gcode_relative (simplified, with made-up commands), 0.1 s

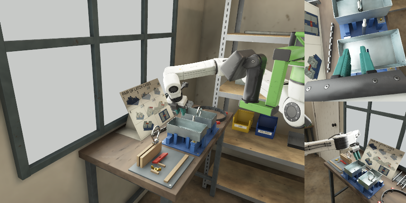R 883 -22 177, 16 -55 -82, -96 -27 0, 24. Base. Camera 185 841 630, 69 -64 -34, -67 -74 2

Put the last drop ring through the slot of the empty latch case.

G91 G1 X-1.4 Y23.7 Z0.3 A0.2 B-0.1 C0.0 S24.0
